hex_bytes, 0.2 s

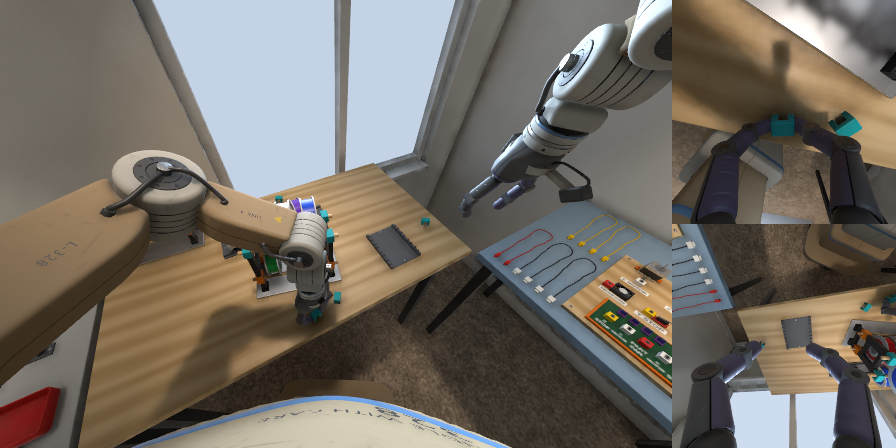R 282 296 309, 1 99 17, -97 5 -25, 52, tips 0 -34 146, 0 34 147. L -55 599 222, -1 100 0, 71 0 70, 19, tips 0 17 145, 0 -19 146. Base. Camera 1402, 0 74 67, 100 0 0

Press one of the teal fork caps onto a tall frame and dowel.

80080080080080080096A8008008008008008008197C572A7F980B7D6F74800800800800800800800800800
